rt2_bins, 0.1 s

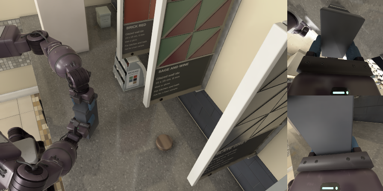R 551 -226 1080, 70 70 12, 71 -71 0, 58. L 548 -230 1183, 3 1 -100, 71 -70 1, 67. Camera 429 -949 2077, 34 56 -76, 90 -42 9

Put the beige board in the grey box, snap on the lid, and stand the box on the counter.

0 128 128 128 128 128 128 123 127 128 128 128 128 128 100
